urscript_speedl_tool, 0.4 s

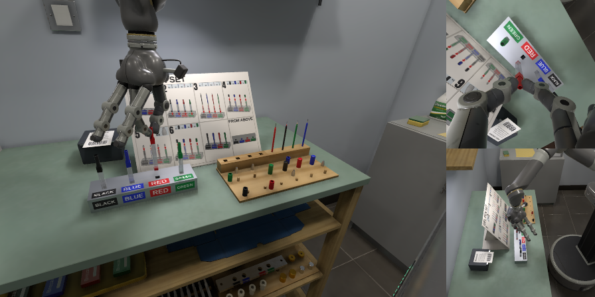R -174 211 516, -2 100 -5, -38 -5 -92, 2, tips 0 -15 177, 30 125 157, 0 10 178, -30 125 157. Camera 389, 1 46 89, 100 -3 0

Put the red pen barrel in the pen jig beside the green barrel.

speedl(in_tool([0.008, 0.008, 0.003, 0.00, 0.00, 0.00]), a=5)
rq_move(255)
set_thumb([0.000, 0.000, 0.000])
set_index([0.000, 0.000, 0.000])
set_middle([0.000, 0.000, 0.000])
set_ring([0.000, 0.000, 0.000])
